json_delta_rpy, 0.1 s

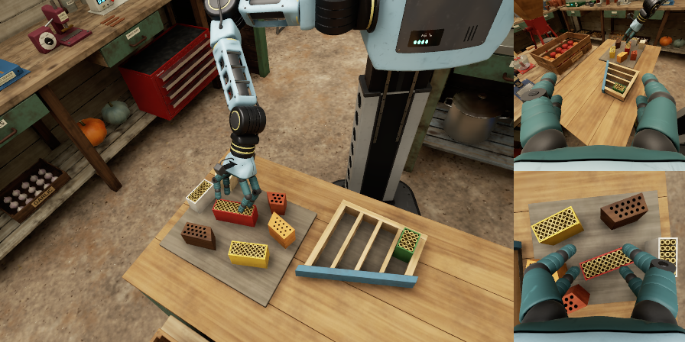R 342 -515 130, 40 -27 -87, -57 -82 0, 62, tips 19 -39 131, 19 39 131, -19 39 131, -19 -39 131. L 516 132 341, 8 -93 -36, -99 -4 -12, 112, tips 19 66 131, 19 -66 131, -19 -66 131, -19 66 131. Base. Camera 830 -352 824, -64 -11 -76, -3 99 -13

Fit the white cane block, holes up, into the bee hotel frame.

{"right": {"position": {"x": -11.1, "y": -20.5, "z": -0.5}, "rotation": {"roll": 0.0, "pitch": -0.1, "yaw": -0.4}, "grip": 0.56}}
